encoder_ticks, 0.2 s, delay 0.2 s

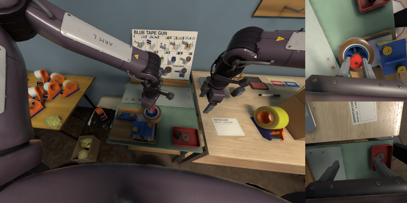R joints 133 43 -129 112 -72 25 63, 454 -218 1033, 0 0 -100, -100 0 0, 90. L joints 130 10 -131 110 -47 26 -107, 433 41 975, 0 0 -100, -92 38 0, 31. Torso joints 735. Base. Head 6 53. Camera 130 6 1438, 60 6 -80, 10 -100 0
3561,2535,580,3325,1232,2333,2762,90,3523,2167,556,3295,1514,2349,825,31,735,0,0,2048,2113,2646

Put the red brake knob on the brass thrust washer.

3559,2534,579,3324,1233,2333,2762,90,3553,2138,516,3297,1570,2369,284,45,735,0,0,2048,2114,2647
